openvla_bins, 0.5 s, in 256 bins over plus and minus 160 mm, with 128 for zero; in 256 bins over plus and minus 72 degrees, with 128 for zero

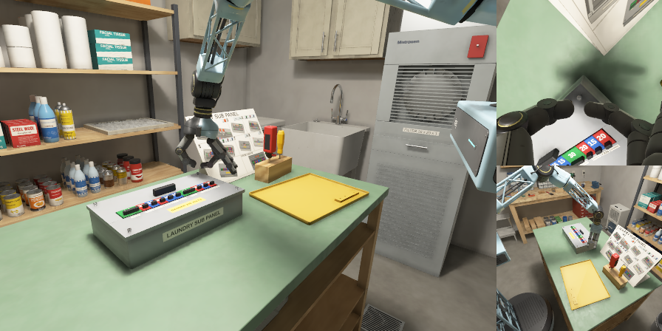R -175 4 982, -14 94 31, 99 14 3, 13, tips 0 -20 158, 30 124 157, 0 17 160, -30 124 157. Camera 424, 1 -95 -31

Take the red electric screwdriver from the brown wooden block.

128 119 125 128 131 118 23 128 128 128 128 128 128 128 128 128 128 128 128
